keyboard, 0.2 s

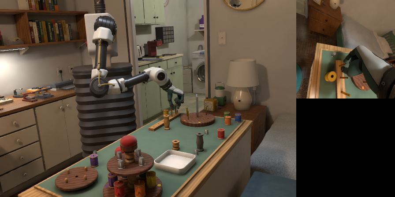R 125 415 1454, -1 100 0, 90 1 44, 6, tips 15 32 124, 15 62 125, 7 43 74, -9 40 66, -21 39 59. Base. Camera 479, -2 24 97, 100 7 0

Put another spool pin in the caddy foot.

> r1 x3 thumb 0 4 0 index 0 -5 0
